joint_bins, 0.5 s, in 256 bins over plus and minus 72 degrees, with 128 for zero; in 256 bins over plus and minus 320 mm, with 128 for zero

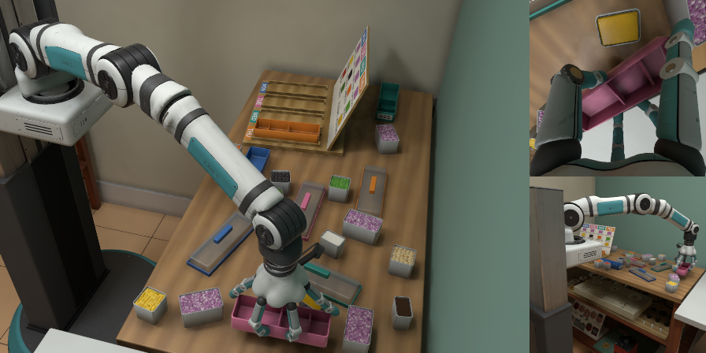R joints 26 73 41 1 64 59, 737 -321 68, 5 -1 -100, 8 -100 1, 62, tips 0 -38 146, 101 -32 139, 23 33 146, -23 33 146, -104 -33 137. Torso joints 770. Base. Camera 884 -945 954, -22 74 -64, 95 30 2

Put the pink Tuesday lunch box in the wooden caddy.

127 116 139 126 128 118 77 128 128 128 128 128 128 128 128 128 127 128 128 129 128 128 128 128 128 128
